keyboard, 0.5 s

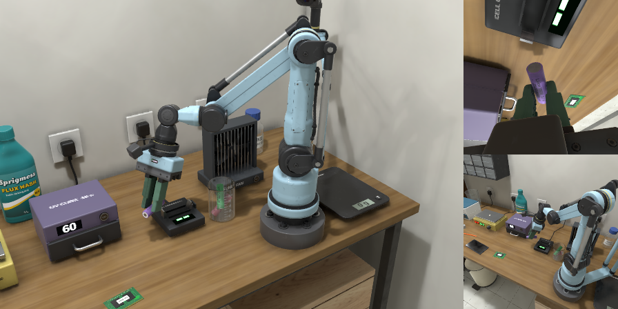R -192 638 959, -23 93 -29, 88 7 -48, 17. Camera 738, 0 47 88, 100 1 0

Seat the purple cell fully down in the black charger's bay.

> d32 f1 w49 k2 e20 l2 x17
